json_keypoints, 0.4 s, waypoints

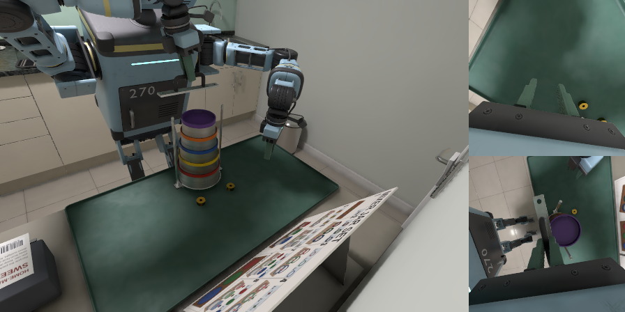R 360 7 350, 0 24 -97, 100 2 0, 11. L 515 234 95, 0 0 -100, 51 -86 0, 40. Base. Camera 953 -312 572, -60 53 -59, 61 79 9
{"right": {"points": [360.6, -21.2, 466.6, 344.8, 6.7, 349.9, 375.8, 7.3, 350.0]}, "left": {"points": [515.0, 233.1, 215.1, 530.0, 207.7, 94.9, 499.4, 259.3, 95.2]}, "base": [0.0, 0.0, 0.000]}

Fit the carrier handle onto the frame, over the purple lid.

{"right": {"points": [400.7, -21.6, 441.7, 390.5, 6.4, 325.1, 410.5, 6.8, 325.1]}, "left": {"points": [514.9, 233.2, 215.1, 529.8, 207.8, 95.0, 499.2, 259.4, 95.3]}, "base": [-0.1, 0.0, 0.000]}
